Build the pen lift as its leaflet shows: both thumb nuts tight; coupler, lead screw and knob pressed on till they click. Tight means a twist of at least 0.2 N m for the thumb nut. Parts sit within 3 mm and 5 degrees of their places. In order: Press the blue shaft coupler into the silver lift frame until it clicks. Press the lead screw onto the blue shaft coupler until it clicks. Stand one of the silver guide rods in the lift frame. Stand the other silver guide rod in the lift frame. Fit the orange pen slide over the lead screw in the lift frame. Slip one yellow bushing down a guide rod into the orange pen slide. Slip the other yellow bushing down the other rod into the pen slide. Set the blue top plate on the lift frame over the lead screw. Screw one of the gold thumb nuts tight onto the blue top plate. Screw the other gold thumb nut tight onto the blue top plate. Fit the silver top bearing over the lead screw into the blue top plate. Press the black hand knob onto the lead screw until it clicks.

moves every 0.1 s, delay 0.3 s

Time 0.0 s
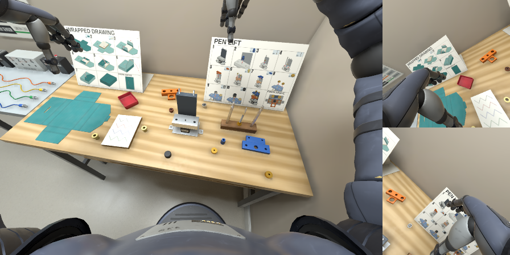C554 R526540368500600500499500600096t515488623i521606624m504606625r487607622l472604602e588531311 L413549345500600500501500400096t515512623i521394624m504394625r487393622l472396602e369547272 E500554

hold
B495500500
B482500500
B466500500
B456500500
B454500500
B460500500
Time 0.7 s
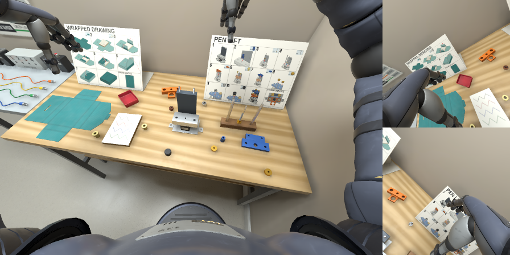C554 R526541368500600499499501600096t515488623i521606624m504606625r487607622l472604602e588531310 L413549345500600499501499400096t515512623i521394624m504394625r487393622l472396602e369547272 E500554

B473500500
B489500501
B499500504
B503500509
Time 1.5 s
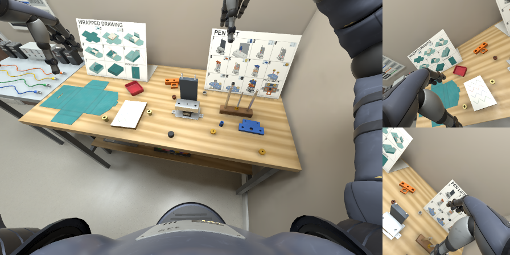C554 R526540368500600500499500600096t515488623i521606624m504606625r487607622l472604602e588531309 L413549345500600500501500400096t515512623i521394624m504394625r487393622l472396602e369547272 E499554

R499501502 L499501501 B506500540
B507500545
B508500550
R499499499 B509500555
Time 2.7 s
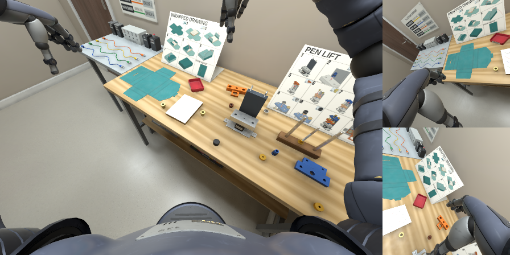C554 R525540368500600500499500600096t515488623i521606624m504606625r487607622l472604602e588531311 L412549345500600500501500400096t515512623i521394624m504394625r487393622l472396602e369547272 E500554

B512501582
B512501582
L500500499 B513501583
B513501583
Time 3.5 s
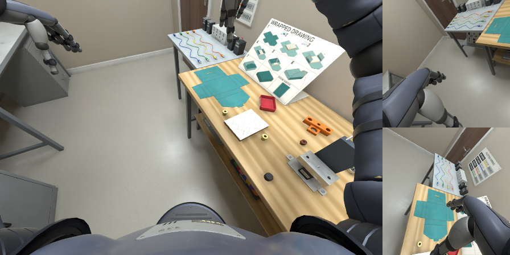C554 R525540369500600500499500600096t515488623i521606624m504606625r487607622l472604602e590531307 L412549345500600500501500400096t515512623i521394624m504394625r487393622l472396602e370547275 E500554

B512501576
B511501573
B510501569
R501500499 B510501565
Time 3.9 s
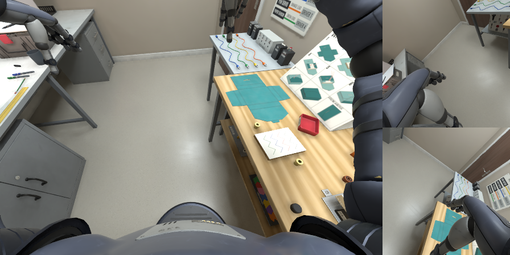C554 R525540368500600500499500600096t515488623i521606624m504606625r487607622l472604602e590531308 L412549345500600500501500400096t515512623i521394624m504394625r487393622l472396602e370547275 E500554

L501499499 B509501562
B509501557
B508501552
B507501547
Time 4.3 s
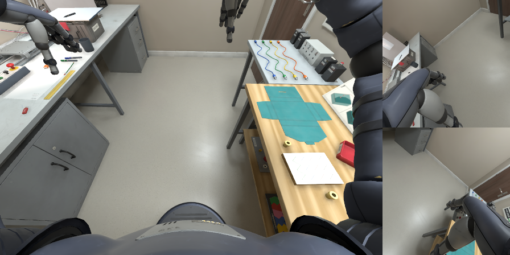C554 R525540369500600500499500600096t515488623i521606624m504606625r487607622l472604602e590531308 L412549345500600500501500400096t515512623i521394624m504394625r487393622l472396602e370547274 E500554

R501499499 B506501543
L501499500 B506501537
B505501531
B504501525
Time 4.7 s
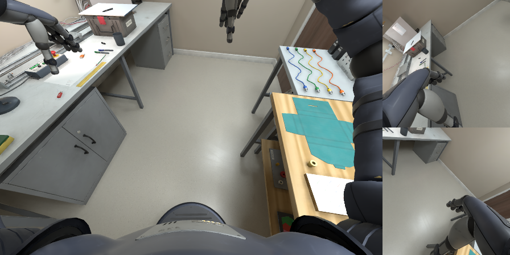C554 R525540368500600500499500600096t515488623i521606624m504606625r487607622l472604602e589531309 L412549345500600500501500400096t515512623i521394624m504394625r487393622l472396602e370547274 E500554

L501500500 B503501520
R501500499 B502501514
R502500499 L501500500 B501501508
B500501501
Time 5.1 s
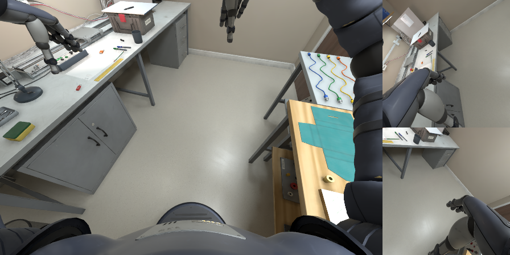C554 R525540368500600500499500600096t515488623i521606624m504606625r487607622l472604602e588531310 L412549345500600500501500400096t515512623i521394624m504394625r487393622l472396602e369547273 E500554

B500501495
B502501488
B503500481
B504500474
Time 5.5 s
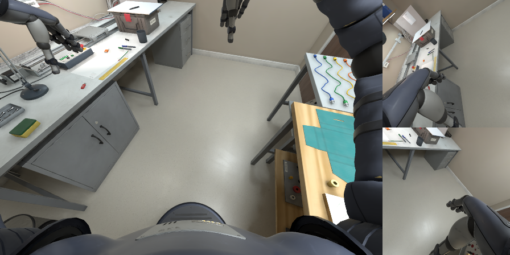C554 R526540368500600500499500600096t515488623i521606624m504606625r487607622l472604602e588531311 L413549345500600500501500400096t515512623i521394624m504394625r487393622l472396602e369547272 E500554

L502500501 B505500468
R502500500 L502499500 B506500462
B507500456
B508500450
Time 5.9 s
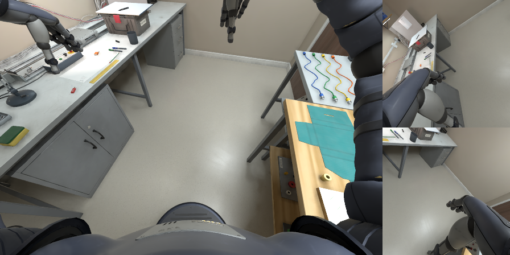C554 R526540368500600500499500600096t515488623i521606624m504606625r487607622l472604602e587531311 L413549345500600500501500400096t515512623i521394624m504394625r487393622l472396602e368547271 E500554

R501500500 L501500500 B508500445
B509500440
B510500436
L501500500 B511500431
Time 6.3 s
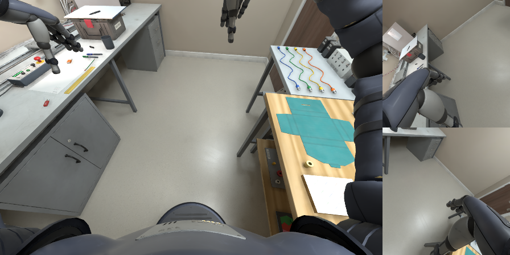C554 R526540368500600500499500600096t515488623i521606624m504606625r487607622l472604602e587531312 L413549345500600500501500400096t515512623i521394624m504394625r487393622l472396602e368547269 E500554

R501500500 L501500501 B512500427
B512500423
B513500419
B513499417
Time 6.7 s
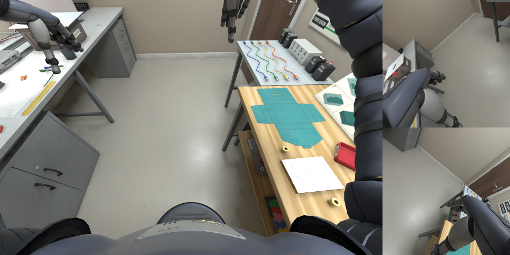C554 R526540368500600500499500600096t515488623i521606624m504606625r487607622l472604602e586531312 L413549345500600500501500400096t515512623i521394624m504394625r487393622l472396602e368547269 E500554

B513499415
B513499414
B514499413
B514499413
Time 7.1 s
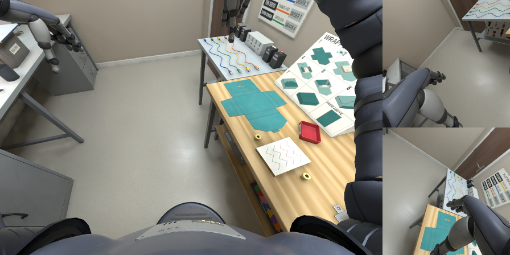C554 R526540368500600500499500600096t515488623i521606624m504606625r487607622l472604602e586531313 L413549346500600500501500400096t515512623i521394624m504394625r487393622l472396602e368547268 E500554

B514499413
R501500499 B514499414
B513499415
B513499417
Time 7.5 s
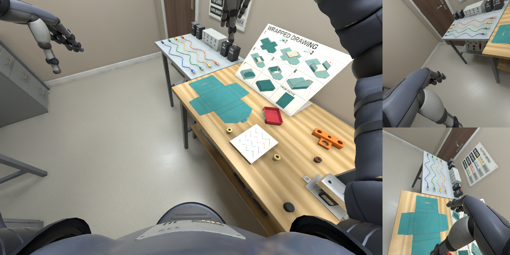C554 R526540368500600500499500600096t515488623i521606624m504606625r487607622l472604602e589531311 L413549346500600500501500400096t515512623i521394624m504394625r487393622l472396602e369547273 E500554

B513499420
B512499423
B512499427
R500499499 B511499431
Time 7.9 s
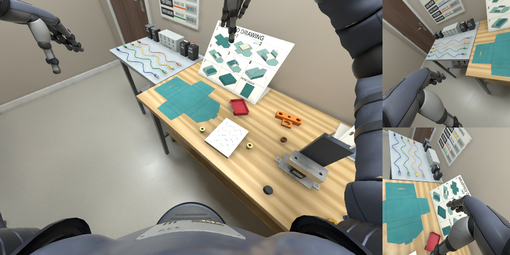C554 R526540368500600500499500600096t515488623i521606624m504606625r487607622l472604602e589532310 L413549346500600500501500400096t515512623i521394624m504394625r487393622l472396602e369547273 E500554

B510500435
B510500440
R499499499 B509500445
B508500450
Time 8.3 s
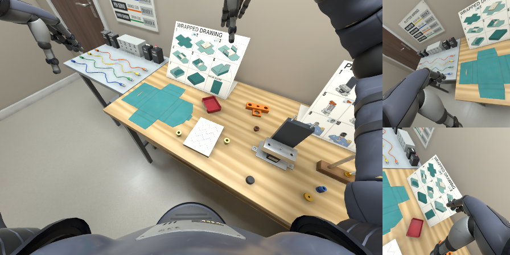C554 R526540368500600500499500600096t515488623i521606624m504606625r487607622l472604602e589531310 L413549346500600500501500400096t515512623i521394624m504394625r487393622l472396602e369547273 E500554

L499500499 B507500456
B506500463
R499500499 B505500469
B504500475
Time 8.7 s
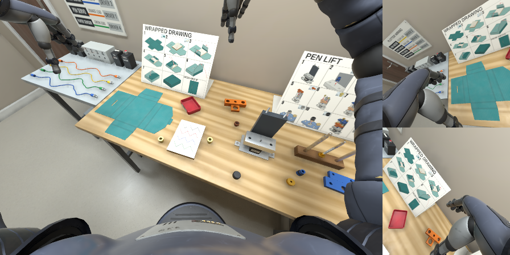C554 R526540368500600500499500600096t515488623i521606624m504606625r487607622l472604602e587531311 L413549346500600500501500400096t515512623i521394624m504394625r487393622l472396602e368547270 E500554

R499500500 L499500499 B503500482
R498500500 B502500489
L499499499
hold
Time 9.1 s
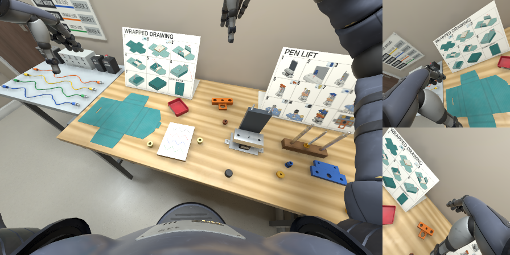C554 R526540368500600500499500600096t515488623i521606624m504606625r487607622l472604602e588531311 L413549345500600500501500400096t515512623i521394624m504394625r487393622l472396602e369547272 E500554

R500499500
hold
hold
B500500500
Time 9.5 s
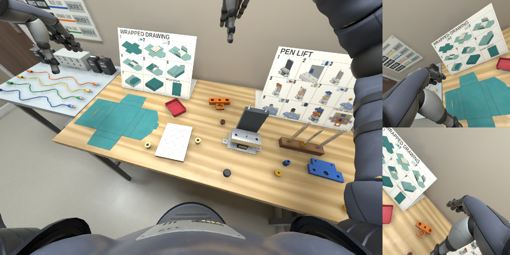C554 R526540368500600500499500600096t515488623i521606624m504606625r487607622l472604602e588531311 L413549345500600500501500400096t515512623i521394624m504394625r487393622l472396602e369547273 E500554

R500497500 L500497500
R500491500e500491500 L500491500e500491500
R500483499e501483500 L500483500e500483499
R500478499e500478500 L500478499e500478500
R501474499e499476500 L501474499e501477502
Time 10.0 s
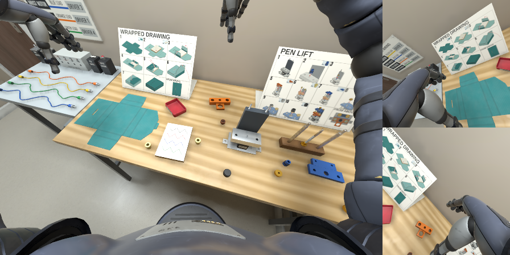C554 R526539369500600500499500600096t515488623i521606624m504606625r487607622l472604602e588531311 L413548345500600500501500400096t515512623i521394624m504394625r487393622l472396602e369547273 E500554

R500475500e499477500 L500475500e501477502
R500477500e499478500 L500477500e500478501
R500480500e500480500 L500480500e500480500
R500481500e500480500 L500481500e500481500
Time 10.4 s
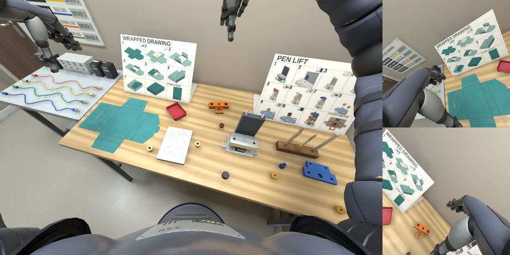C554 R526539368500600500499500600096t515488623i521606624m504606625r487607622l472604602e588529311 L413548345500600500501500400096t515512623i521394624m504394625r487393622l472396602e369546273 E500554

R500481500e500481500 L500481500e500480500
R500481500e500481500 L500481500e500481500
R500481500e500481500 L500481500e500481500
R500482500e501482500 L501482500e500481500
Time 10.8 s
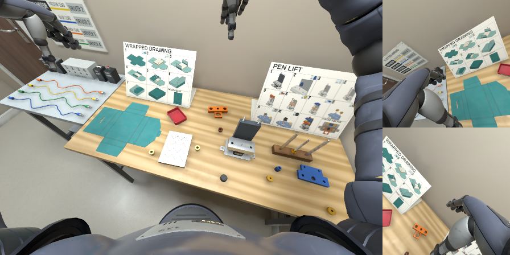C554 R526538368500600500499500600096t515488623i521606624m504606625r487607622l472604602e587530311 L413547345500600500501500400096t515512623i521394624m504394625r487393622l472396602e369547273 E500554

R500486500e502483500 L501485499e499482497
R501492500e502490500 L500492499e498488497
hold
R500500500
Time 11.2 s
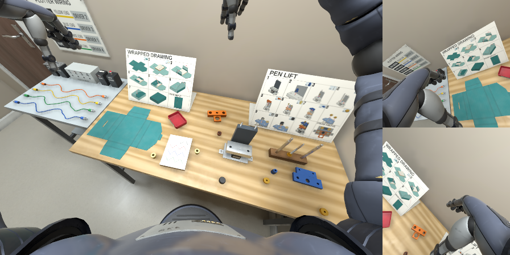C554 R526538369500600500499500600096t515488623i521606624m504606625r487607622l472604602e588530311 L413547345500600500501500400096t515512623i521394624m504394625r487393622l472396602e369547273 E500554

hold
hold
hold
E490503
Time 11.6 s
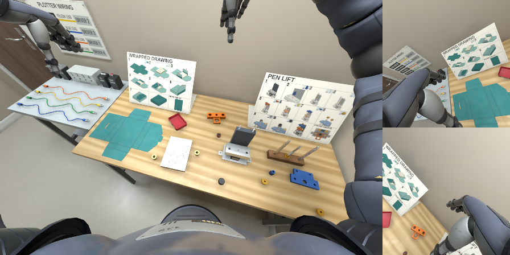C554 R526540369500600500499500600096t515488623i521606624m504606625r487607622l472604602e588532311 L413549345500600500501500400096t515512623i521394624m504394625r487393622l472396602e369547273 E500554

E466511
E439520
E424525
E431522
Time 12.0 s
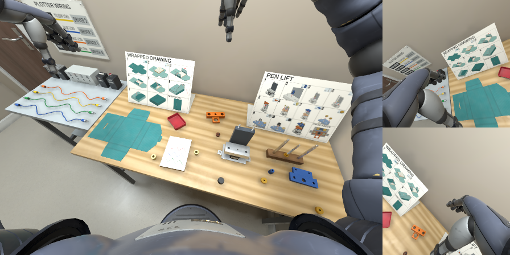C554 R522540369500600500496500600096t515488623i521606624m504606625r487607622l472604602e586531313 L410548343500600500503500400096t515512623i521394624m504394625r487393622l472396602e368547270 E498554

E456514
hold
hold
hold
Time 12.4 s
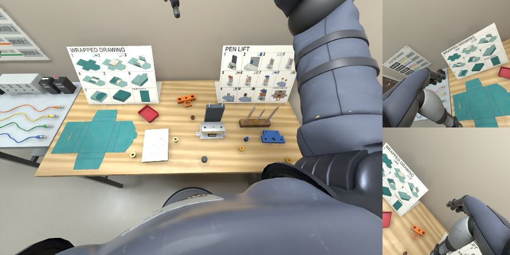C560 R482538371500600500468500595096t515488623i521606624m504606625r487607622l472604602e559530336 L382547314500600500532500405096t515512623i521394624m504394625r487393622l472396602e363545231 E481560

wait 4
Lr500504501
Li501500500m501500500r500524499l501512505
Li502500500m502500500r501557481l504543504
Li502500500r502559455l507562480
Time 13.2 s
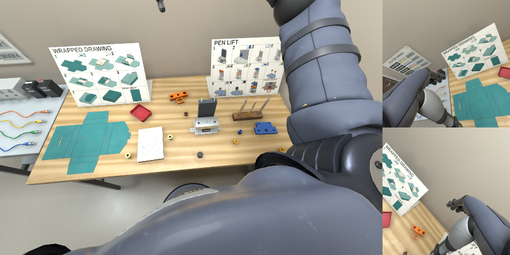C561 R475538371500600500463500593096t515488623i521606624m504606625r487607622l472604602e554529339 L378546309500600500537500407096t515512623i521394624m504394625r487393622l472396602e363545225 E479561

Lr503537450l505549456
Lr501511469l502521457
Lr501501490l500501476
Lr500500495l501499493
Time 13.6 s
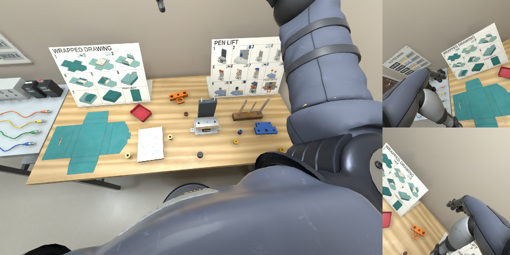C561 R475538371500600500463500593096t515488623i521606624m504606625r487607622l472604602e554529339 L378547309500600500537500407096t515512623i522395624m505394625r488438612l474426609e363545225 E479561

Lr500499495l501499497
Rr500497501
Ri501500500m501500500r500476499l501488505 Ll500500499
Ri502500500m502500500r501442481l504457504
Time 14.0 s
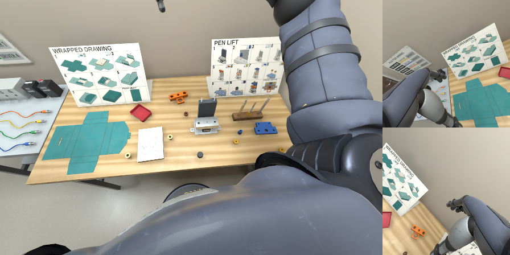C561 R475538371500600500463500593096t515488623i521606624m504606625r487607622l472604602e554529339 L378546309500600500537500407096t515512623i523394624m506394625r490461570l478461561e363545225 E479561

Ri502500500r502441455l507438480
Rr503463450l506451456
Rr502490468l503479457
Rr501499490l500498479
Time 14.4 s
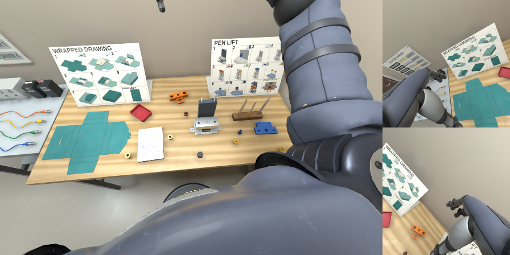C561 R475538371500600500463500593096t515488623i522605624m505606625r487576619l473587608e554529339 L378546309500600500537500407096t515512623i523394624m506394625r490460566l479461559e363545225 E479561

Rr500500498l500500495
R503503498500502500500t500505501i500491501m500494500r500501496l500501496
R513515494501508500500t500512501i500485501m500488500e514503500
R524528489501516500500t500512501i501486500m500488500e526502498
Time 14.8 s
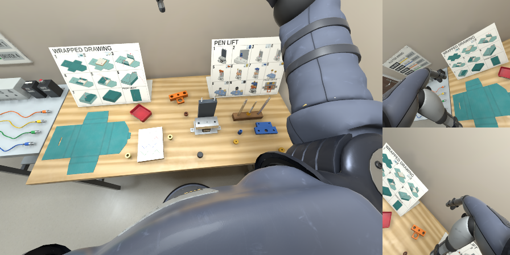C561 R475538371500600500463500593096t515488623i523606624m506606625r490540570l479538563e554529339 L378546309500600500537500407096t515512623i523394624m506394625r490460566l479461559e363545225 E479561

R533538486501522500500t500513500i501489500m500488500e534496494
R538544483501524500500t500512500i500488500m500488500e536490490
R540546482501525500500t500513500i500487500m500488500e532489489
R539546482501526500500t500512500i500488500m500488500e524490490
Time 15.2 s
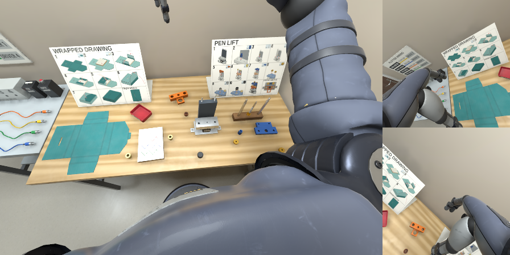C561 R479543369500600501472499596084t515496624i523593626m506598625r490541567l478539560e561530339 L378547309500600500537500407096t515512623i523394624m506394625r490460566l479461559e363545225 E479561

R538546482500526499500t500511500i500489500m500488500e518486490
R538546483500526499500t500510500i500495500m501489500e513488491
R538546483501527500500t500508500i500496500m501495500e508487492
R539546482501527499500t500503500m500496500e505494496
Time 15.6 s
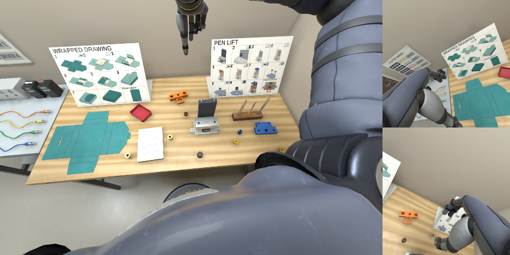C561 R498565361500600504514496599050t515513624i524576625m506581625r490541567l478539559e575526334 L378546309500600500537500407096t515512623i523394624m506394625r490460566l479461559e363545225 E479561

R539545483501526499500t500499500i500499500m500499500
R538547483500526499500t500507498i499495499m500494498r500500498l501500499
R538547483500526499500t500501500i500499500m500499500r500500499l501500500
R539546483500526498500i500501500
